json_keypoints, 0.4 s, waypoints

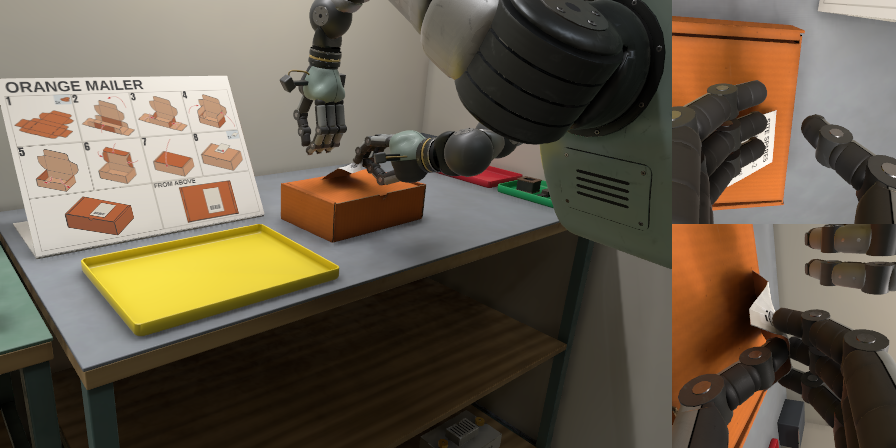R 592 33 133, 96 15 -25, 24 4 97, 0, tips 0 -5 144, 23 2 145, 0 8 147, -23 0 144. L 672 111 157, 13 4 -99, 98 15 14, 24, tips 0 22 145, 23 -21 147, 0 -20 147, -23 -20 147. Base. Camera -260 649 367, 79 -51 -33, -53 -85 5
{"right": {"points": [476.9, 14.7, 162.3, 589.3, 32.2, 122.9, 594.2, 32.9, 142.2], "thumb": [0.0, -5.5, 144.3], "index": [23.0, 2.2, 144.8], "middle": [0.0, 7.6, 147.3], "ring": [-23.0, 0.3, 144.4]}, "left": {"points": [656.2, 105.6, 276.3, 693.6, 114.0, 160.5, 651.0, 107.3, 154.5], "thumb": [0.0, 21.6, 144.9], "index": [23.0, -20.6, 146.9], "middle": [0.0, -19.7, 147.0], "ring": [-23.0, -20.4, 146.7]}, "base": [0.0, 0.0, 0.000]}

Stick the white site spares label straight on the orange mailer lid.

{"right": {"points": [470.9, 13.3, 144.1, 583.3, 30.7, 104.4, 588.2, 31.4, 123.8], "thumb": [0.0, 1.1, 140.9], "index": [23.0, 2.3, 144.7], "middle": [0.0, -4.4, 142.0], "ring": [-23.0, 1.4, 144.1]}, "left": {"points": [670.4, 57.4, 240.6, 707.6, 65.8, 124.8, 665.3, 59.2, 118.8], "thumb": [0.0, 21.3, 145.4], "index": [23.0, -20.7, 147.2], "middle": [0.0, -19.6, 147.1], "ring": [-23.0, -20.4, 146.1]}, "base": [-0.1, 0.6, 0.000]}
